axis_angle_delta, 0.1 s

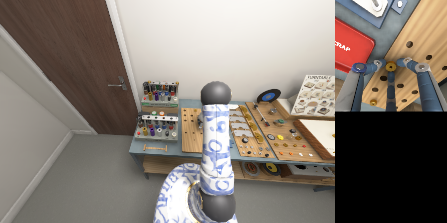R 534 -81 895, 0 0 -100, -2 100 0, 29, tips 0 -22 147, 20 11 146, -20 11 146. Base. Head 3 48. Camera 19 155 1613, 67 4 -74, 5 -100 0

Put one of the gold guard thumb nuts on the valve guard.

position: 0.0 0.0 0.0; rotation: 0.00 -0.66 0.75 0.1; gripper: 2.2; thumb: 0.0 0.3 0.0; index: -0.4 -0.2 0.0; middle: 0.4 -0.2 0.0
base: 0.0 0.0 0.0
